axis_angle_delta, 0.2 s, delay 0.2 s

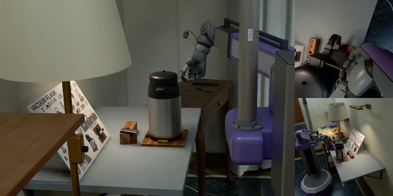R 504 359 238, -70 55 -45, 51 -6 -86, 0, tips 18 36 104, 19 58 104, 7 32 70, -8 28 64, -17 31 56. Base. Camera -1295 340 694, 96 9 -28, 8 -100 -4

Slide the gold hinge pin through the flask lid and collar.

position: 0.0 0.3 0.0; gripper: 0.0; thumb: 0.0 0.4 -0.3; index: 0.1 -0.5 -0.2; middle: 0.0 0.0 0.0; ring: -0.1 0.0 -0.2; little: 0.1 0.0 0.1
